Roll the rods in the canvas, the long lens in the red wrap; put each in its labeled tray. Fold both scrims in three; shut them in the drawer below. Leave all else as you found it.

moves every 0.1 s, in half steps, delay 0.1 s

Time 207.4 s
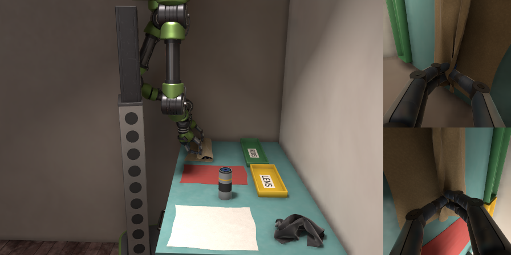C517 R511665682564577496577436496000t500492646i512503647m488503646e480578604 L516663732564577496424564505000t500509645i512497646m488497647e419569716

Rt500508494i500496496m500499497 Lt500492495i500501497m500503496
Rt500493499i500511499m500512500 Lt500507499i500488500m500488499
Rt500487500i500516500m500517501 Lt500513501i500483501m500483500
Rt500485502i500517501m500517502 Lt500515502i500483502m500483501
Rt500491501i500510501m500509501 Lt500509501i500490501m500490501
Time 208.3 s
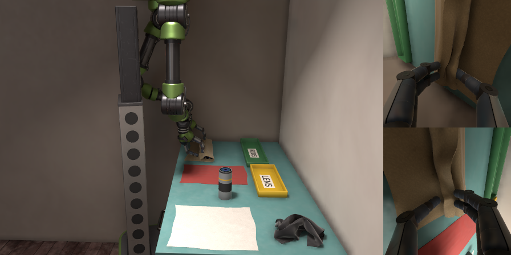C517 R511665682564577496577436496025t500479645i512521647m488520646e480578604 L516663732564577496424564505023t500521645i512480646m488480646e419569716

Ri500499500 Lt500493498i500506499m500505499
Lm500505499
Li500504499
Lt500499500i500502500
Lt500501501
Lt500502501i500499501m500499501
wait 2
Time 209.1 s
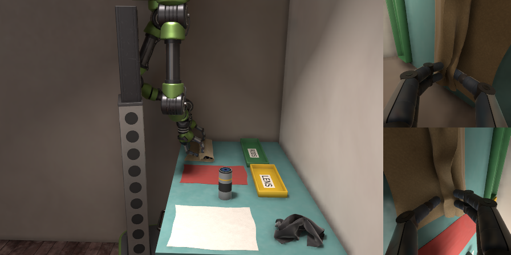C517 R511665682564577496577436496024t500479645i512520646m488520646e480578604 L516663732564577496424564505016t500517645i512485646m488484646e419569716

Lt500501501
L500500500
Li500499500
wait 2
R494498500 L496498500
R489494500 L489496500
R480486500 L480490500
R476478501 L476484501
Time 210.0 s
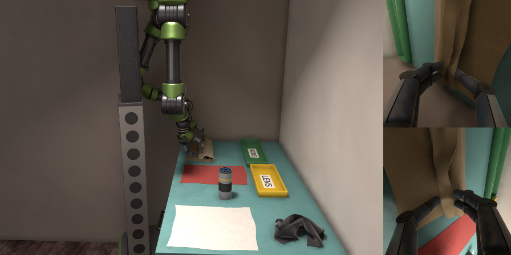C517 R510665682564577496577436496024t500479645i512520646m488520646e480578604 L515663732564577496424564505017t500517645i512484646m488484646e418568715

R480470500500502506500 L478476500500500506500
R487466499501502513500 L485472500502498512500
R496462500502500520500 L492466499501500518500t500504500i500496500m500496500
R500460500501500524500 L496464500502500520500
